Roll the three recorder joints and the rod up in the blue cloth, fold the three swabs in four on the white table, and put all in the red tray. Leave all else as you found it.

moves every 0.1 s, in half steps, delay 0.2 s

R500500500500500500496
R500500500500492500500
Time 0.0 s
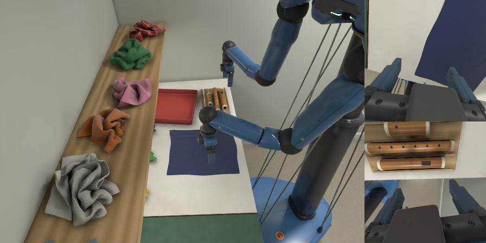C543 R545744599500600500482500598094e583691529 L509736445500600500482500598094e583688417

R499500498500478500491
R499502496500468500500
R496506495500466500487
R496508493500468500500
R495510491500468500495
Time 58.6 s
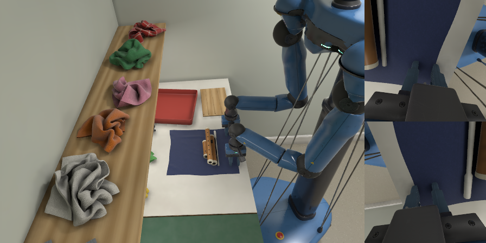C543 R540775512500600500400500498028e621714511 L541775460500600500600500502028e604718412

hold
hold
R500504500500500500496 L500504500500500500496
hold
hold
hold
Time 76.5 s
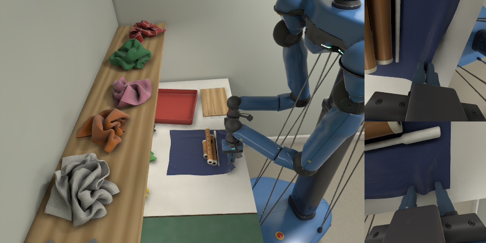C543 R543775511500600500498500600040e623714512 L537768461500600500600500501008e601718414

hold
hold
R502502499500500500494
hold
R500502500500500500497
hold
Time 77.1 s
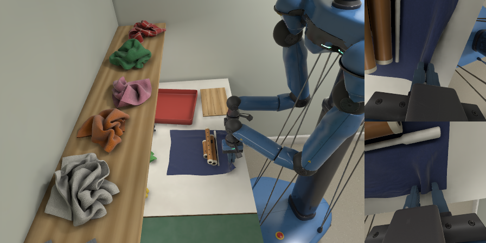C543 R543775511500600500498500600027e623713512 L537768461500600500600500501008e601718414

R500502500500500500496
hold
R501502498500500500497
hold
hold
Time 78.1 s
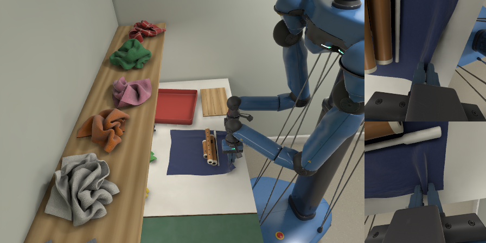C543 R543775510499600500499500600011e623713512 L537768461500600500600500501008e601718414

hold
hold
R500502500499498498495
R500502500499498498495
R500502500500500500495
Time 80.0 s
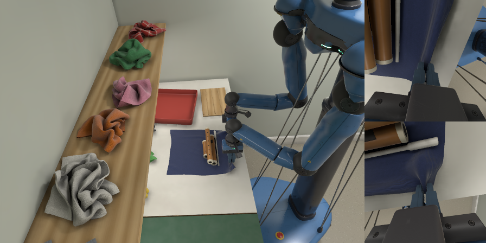C543 R540768511500600500498500600009e620715512 L537768461500600500600500501008e601718414

R480478502 L482474503
R478480502 L480472502
R477482500 L480476502
R475484499 L477480500
R475484499501500502500 L475484501501500502500
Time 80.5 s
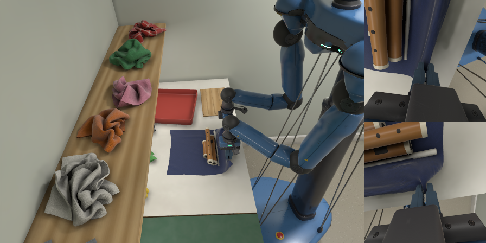C543 R535762511500600500498500600009e614716511 L533762461500600500600500501008e598717416

R473486500 L473486502499500502500
R471486500501500502500 L471486502499500502500
R471488500501500502500 L473488500501500502500
R475490501499500502500 L475492499501500502500
R481492499499500504500 L481492499499500504500
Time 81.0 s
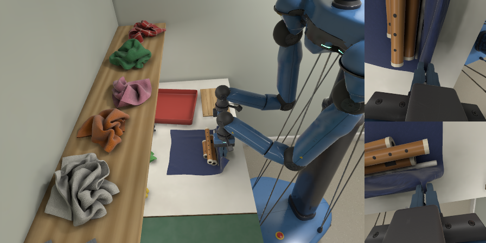C543 R526757511498600500498500600009e604718511 L525758462499600500600501501008e591715419

R487496500 L490494501
R494498500 L496498501
R498498501
hold
hold
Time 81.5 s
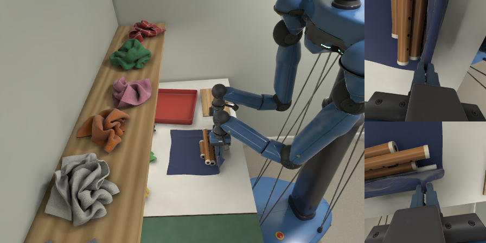C543 R523756511496600500498500600009e602718511 L521756462497600500600503501008e590714420

hold
L500498500
R500500500
R494500500 L492500500
R484502501501500498500 L483504499501500498500
R473504500501500496500 L472506498501500496500
R465506500 L465506496
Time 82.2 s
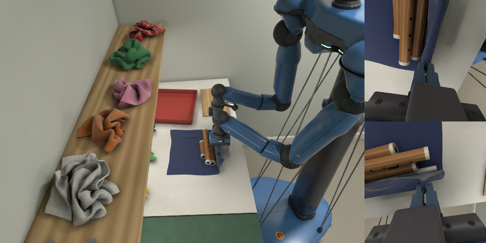C543 R521756511497600500498500600009e600718511 L520757462497600500600503501008e588714421

R465508500499500498500 L464506498499500498500
R466508499499500498500 L466506499499500498500
R471506500 L470506498
R475506501 L474508497
R475506501500500500500 L477508499
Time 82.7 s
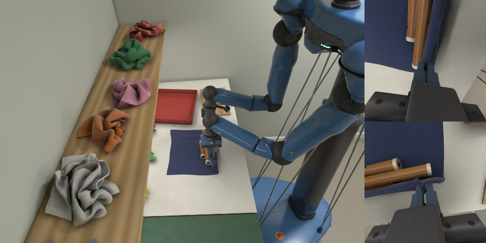C543 R512758511500600500498500600009e591719511 L511758461500600500600500501008e581711423

R475506501 L477508499
R479508500 L479508498
R483508499 L483508499
R487504500 L487504500
R492502500 L491502498500500500500
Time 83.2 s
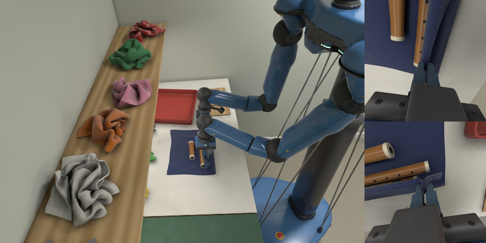C543 R505761511500600500498500600009e584718511 L504761461500600500600500501008e575708425

L498502499
L500500500
hold
hold
hold
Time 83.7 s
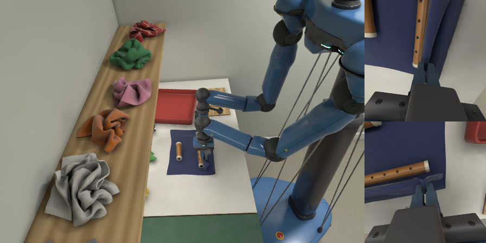C543 R504761511500600500498500600009e583718511 L503762461500600500600500501008e574708425

hold
hold
hold
hold
R506498500 L508498500
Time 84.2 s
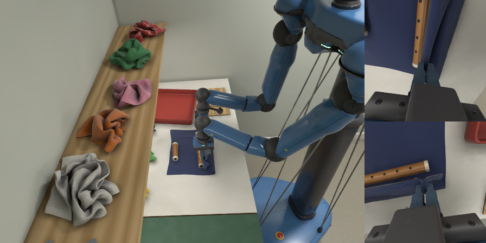C543 R504761511500600500498500600009e583718511 L503762461500600500600500501008e574708425

R517498501 L516496499
R529496500 L529496500
R540492501 L540494501
R546492501 L546492499
R550494500 L550492500
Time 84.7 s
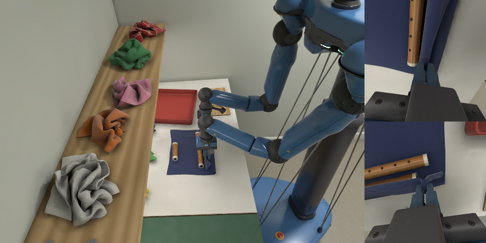C543 R509760511500600500498500600009e586718511 L508761461500600500600500501008e577709424

R548496499 L548494500
R544496500 L544498500
R540500501 L539502499
R537506499 L535506500
R535512498 L534510501
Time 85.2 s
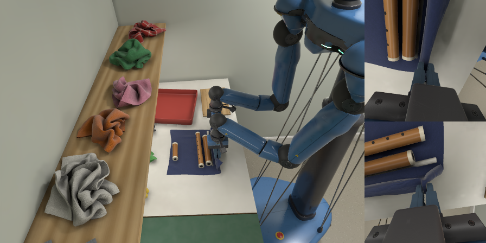C543 R522759511499600500498500600009e599718511 L521759461500600500600500501008e587714420

R533516499 L533516499
R534518501 L533518499
R533520499 L531520499
R529520500 L527520500
R525520499 L527520498
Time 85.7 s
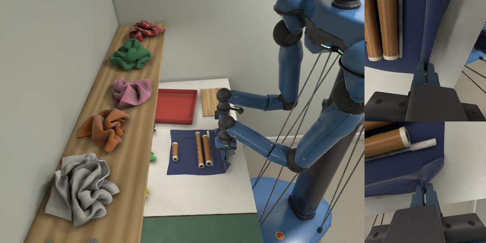C543 R531763511500600500498500600009e609717511 L530763460500600500600500501008e595716417

R525520499 L525520499
R523520500 L523522500
R521522500 L519522501
R520522498 L518522499
R518522499 L516522499
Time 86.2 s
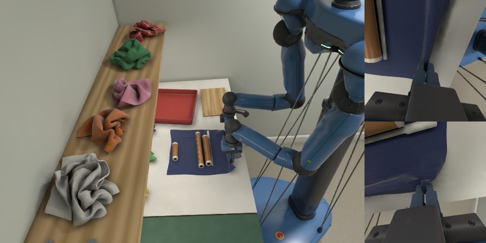C543 R538769510500600500498500600009e618715512 L537769460500600500600500501008e601717414

R516520499 L516520499
R512516499 L515514500
R508510500500500500540 L510508499500500500522
R504504501500500500540 L506504500
R502502501500500500540 L504502501
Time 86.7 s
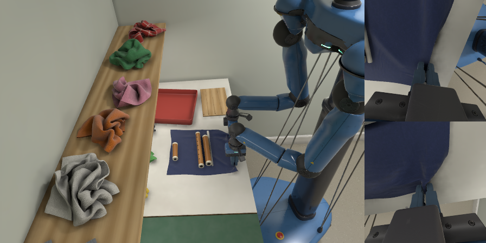C543 R542774510500600500498500600009e622714512 L541774460500600500600500501008e604718412

R502500501500500500539
hold
hold
R500500500
hold
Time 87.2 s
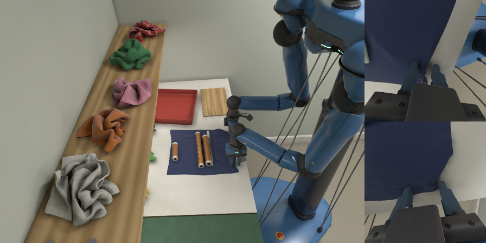C543 R543775510500600500499500600055e623714512 L542775460500600500600500501030e605718411

hold
R498486499500488500500 L502488499
R498472499500476500500 L503478497
R495464497500472500500 L503476495
R494462495500472500505 L502478493500498500503
R489470493500470500500 L502486493500486500500
R485480490500468500509 L503494495500472500504
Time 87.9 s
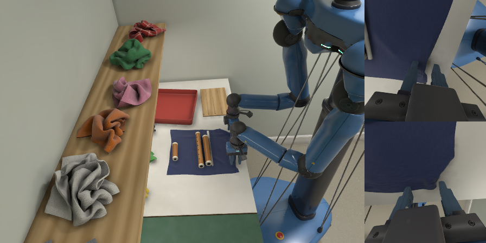C543 R542769510500600500481500598055e622714512 L542771459500600500600500502030e606718411

R479486485500466500500 L503498495499466498500
R476488482500466500504 L502498493500466500500
R471488479500466500500 L502498493500466500500
R470488476499466498504 L502498493500466500503
R465488473500466500500 L502498491500466500500
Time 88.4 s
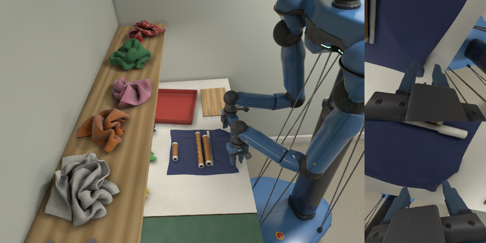C543 R538764507499600500454500589068e617715513 L543769458500600500597500525034e606718410

R462490471500466500505 L502498491500466500500
R462492471500468500500 L503498491500468500500
R462492471500468500504 L503500491500468500503
R462494471500466500500 L502500493500466500500
R462496471500466500504 L502498493500466500500
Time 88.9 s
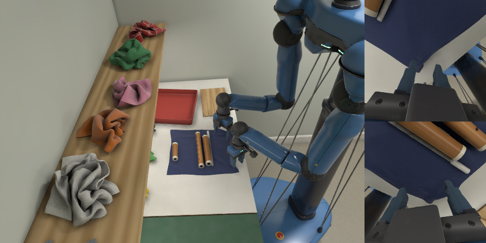C543 R528761499500600500428500570077e605718514 L543769456500600500584500555037e608718409

R465496473500466500500 L503498491500466500500
R465498475500466500500 L502498491500466500504
R465500475498468501500 L502498493500468500500
R464502475498472501504 L502500493500468500500
R464504475500472500500 L502500493500466500500
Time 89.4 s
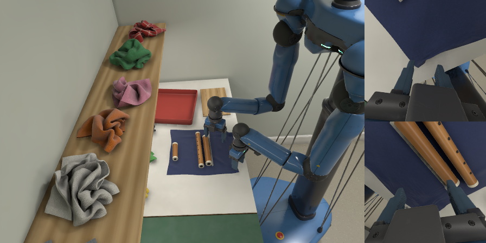C543 R517760491500600500408500540085e591719511 L544768453500600500559500581044e609719408

R464504475500472500500 L502500493500466500503
R464506477500472500500 L503500495500466500500
R468510478501472502503 L503498495500466500500
R477510484501472502500 L501498496500468500500
R486512489500474500500 L501500498500468500503
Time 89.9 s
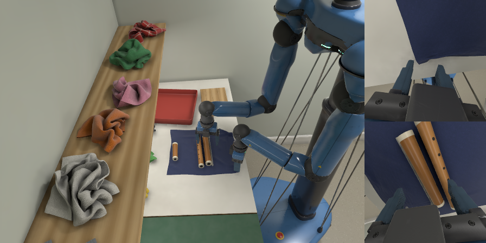C543 R507762484500600500401500513092e581718507 L545768451500600500529500596047e611719407

R493516496498484501500 L502500499500466500500
R498522501 L502500499500468500500
R501530502 L500500500500482500500
R502532499500500500500
R502526499
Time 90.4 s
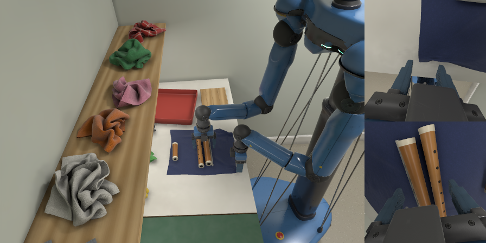C543 R504766483500600500400500498092e579717507 L545768451500600500501500600050e611719407

R500518500
hold
R500502500
hold
hold
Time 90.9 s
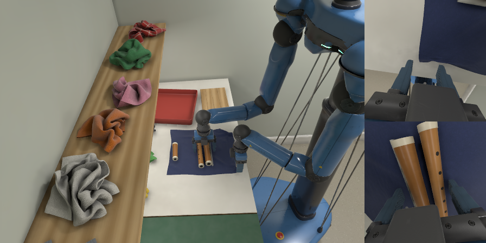C543 R504772483500600500400500498092e580718507 L545768451500600500499500600050e611719407

hold
R500498500500500500497
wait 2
R500500500
hold
R500500500500500500497
hold
R500500500500500500497
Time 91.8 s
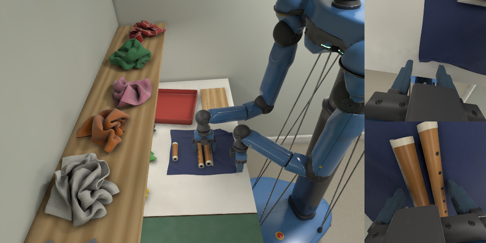C543 R504772483500600500400500498089e580718507 L545768451500600500499500600050e611719407

hold
R500498500500500500497
hold
R500500500500500500497
hold
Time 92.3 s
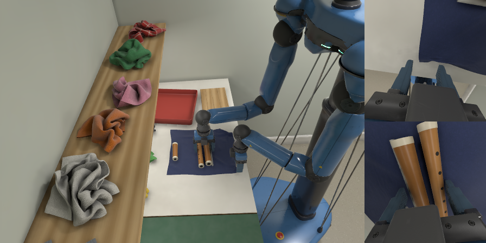C543 R504772483500600500400500498080e580718507 L545768451500600500499500600050e611719407

R502500499500500500497
hold
R500500500500500500497
hold
R500498500500500500497
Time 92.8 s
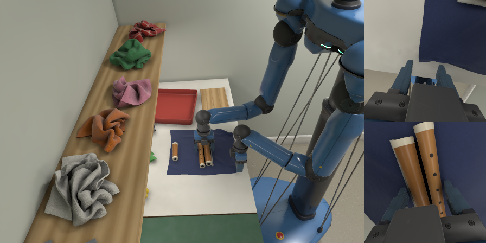C543 R504772482500600500400500498074e580718507 L545768451500600500499500600050e611719407

hold
R500500500500500500497
hold
R500500500500500500497
hold
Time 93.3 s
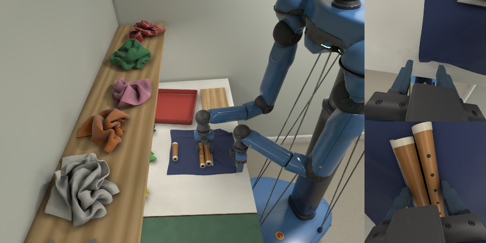C543 R504772482500600500400500498065e580718507 L545768451500600500499500600050e611719407

R500500500500500500497
hold
R500498500
hold
hold
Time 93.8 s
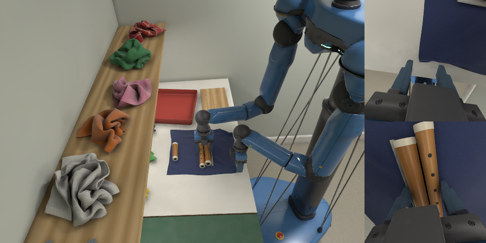C543 R504772482500600500400500498061e580718507 L545768451500600500499500600050e611719407

hold
hold
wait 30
R500500500500500500511
hold
hold
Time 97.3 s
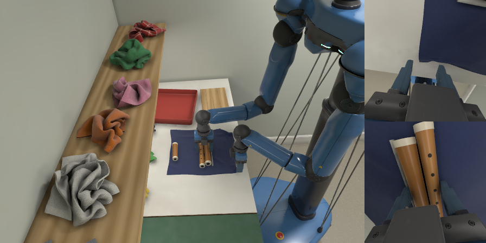C543 R504772482500600500400500498061e580718507 L545768451500600500499500600050e611719407

R502498499
R502498499
R500492500
R500486500
R500476500
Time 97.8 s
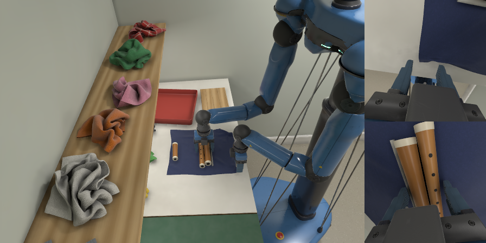C543 R504772482500600500400500498072e580718507 L545768451500600500499500600050e611719407

R498468501
R498468501
R498474501500500500497
R489480499
R479482500
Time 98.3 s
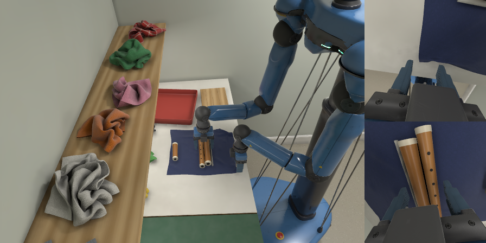C543 R503765482500600500400500498072e579717507 L545768451500600500499500600050e611719407

R466486499
R453488497500500500497
R445488497
R441490499500500500497
R443492498
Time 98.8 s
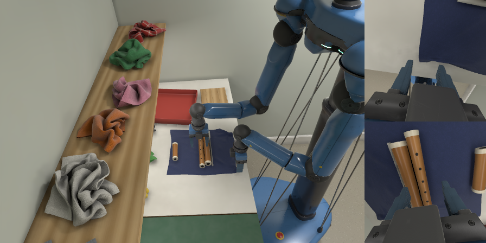C543 R496761482500600500400500498066e572716505 L545768451500600500499500600050e611719407

R445494497501500502497
R449500498
R451504498500500500497
R449508498
R449512498501498502497
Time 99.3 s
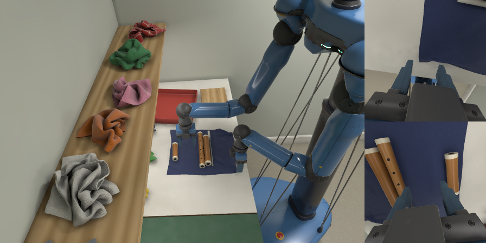C543 R481760482500600500400500498060e558711502 L545768451500600500499500600050e611719407

R454514499
R460512497500500500497
R468510499
R479506500499500502497
R489502499
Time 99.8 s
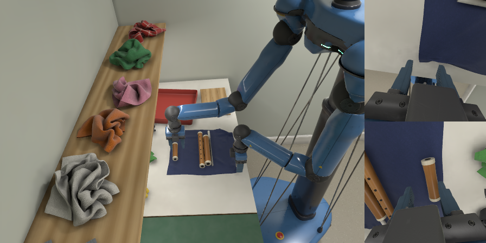C543 R468763481501600500400501497051e545704500 L545768451500600500499500600050e611719407

R498500501500500500497
hold
R502500499
hold
hold
R500504500
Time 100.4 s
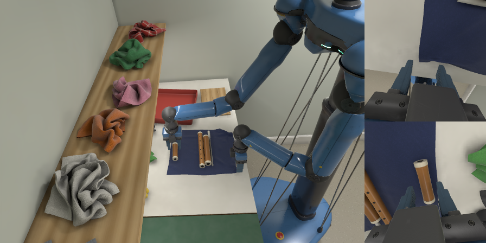C543 R465764481500600500400500497045e543702499 L545768451500600500499500600050e611719407

R500510500
R500518500
R501522502
R501524502
R500524500
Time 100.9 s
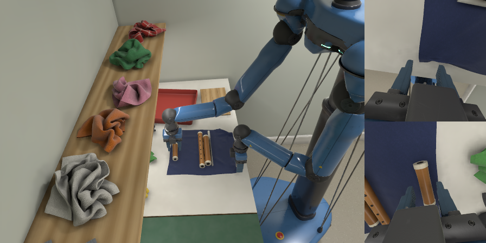C543 R465767481500600500400500497045e542702499 L545768451500600500499500600050e611719407

R500520500500498500500
R500512500
R500504500
hold
R500500500500500500495
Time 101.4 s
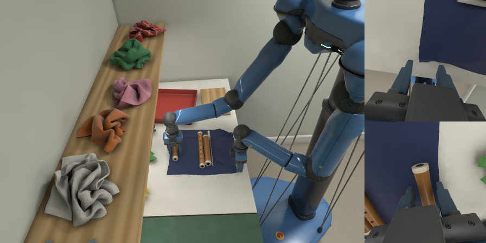C543 R465772481500600500400500496045e542702499 L545768451500600500499500600050e611719407

hold
R500500500500500500495
hold
R500498500500500500495
R500498500500500500495
hold
R500500500500500500495
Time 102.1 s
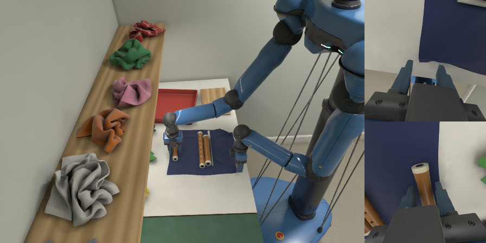C543 R465772481500600500400500496040e542702499 L545768451500600500499500600050e611719407

R500500500500500500495
R500498500500500500495
R500498500500500500495
hold
R500500500500500500495
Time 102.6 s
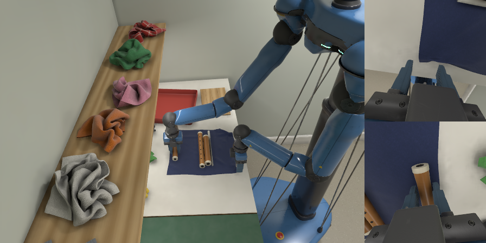C543 R465772481500600500400500496030e542702499 L545768451500600500499500600050e611719407

R500500500500500500504
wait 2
R502490501
R506480500
R511470501
R513464500
R515466502
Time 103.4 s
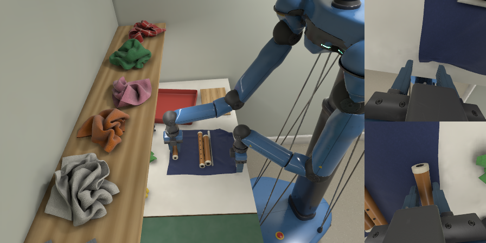C543 R465770482500600500400500496030e543702499 L545768451500600500499500600050e611719407

R517470501500500500500
R528478502
R537486504
R549490504
R557490504
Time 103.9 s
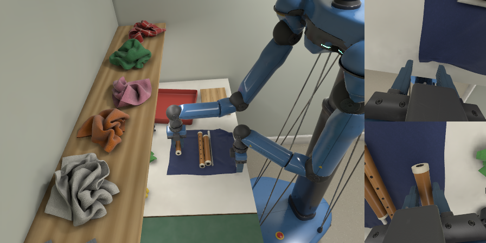C543 R471762482500600500400500496030e548706500 L545768451500600500499500600050e611719407

R564492504
R564494504
R557496504
R549498504
R540500503
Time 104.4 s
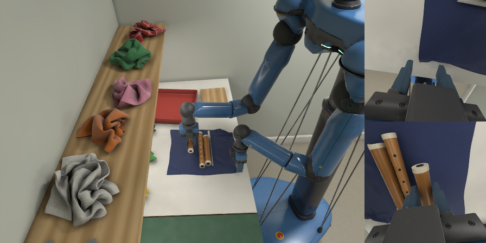C543 R487759483500600500400500496030e562713503 L545768451500600500499500600050e611719407

R534502502
R532504501500502500500
R530508502
R524508503
R521510502
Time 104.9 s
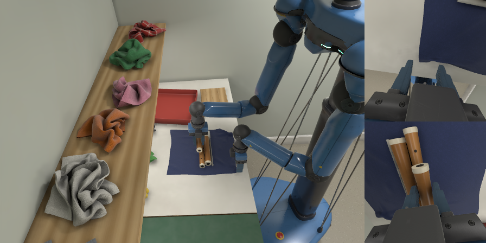C543 R498760484500600500400500497030e573716505 L545768451500600500499500600050e611719407

R515510500
R511510501
R504510501
R500510500
R500510500
